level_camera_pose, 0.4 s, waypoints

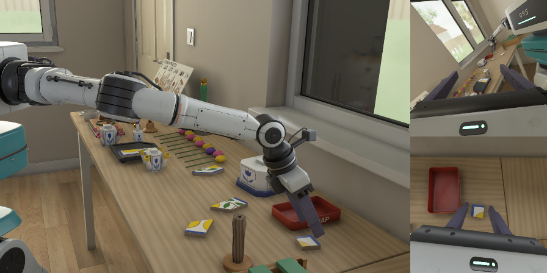R 250 463 835, 45 88 11, 23 0 -97, 61. L -661 210 1465, 91 7 -40, -39 40 -83, 128. Base. Camera 521, 1 30 96, 100 -2 0
R563616459545588511523500403061 L335553616591507460461540417128 B500500500

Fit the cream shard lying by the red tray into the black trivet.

R563624459546588510523500403061
